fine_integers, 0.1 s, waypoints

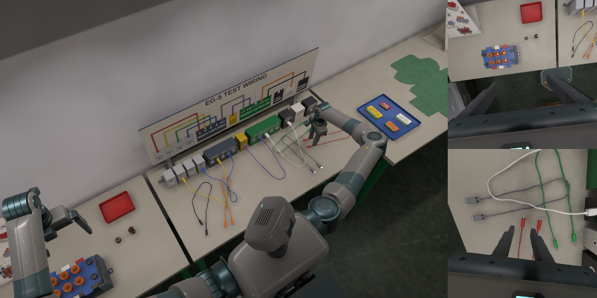R 525 -684 62, 0 1 -100, 95 -30 0, 42. L 428 549 543, 0 0 -100, 0 -100 0, 128. Base. Camera -138 263 1513, 50 -28 -82, -53 -85 -4
52487,-68396,6156,-25260,-18534,-53,4235,42788,54894,54301,31412,20,-29,12800,0,0,0

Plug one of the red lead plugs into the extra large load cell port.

52453,-68511,5873,-25186,-18697,-37,4235,42752,54996,54285,31411,26,-6,12800,-2,45,5
